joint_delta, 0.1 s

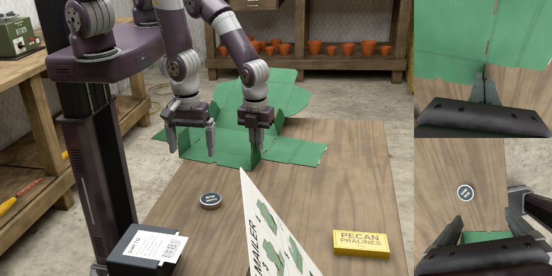R joints 21 28 42 100 -1 11 -110, 358 -305 137, 0 0 -100, -100 1 0, 94. L joints -36 78 12 46 0 44 -64, 488 -122 57, 0 0 -100, 98 -18 0, 7. Torso joints 833. Base. Camera 714 -1188 640, -30 84 -45, 95 29 -8

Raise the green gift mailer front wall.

R500500500500501500499501 L467492507509507493363493 B500500500
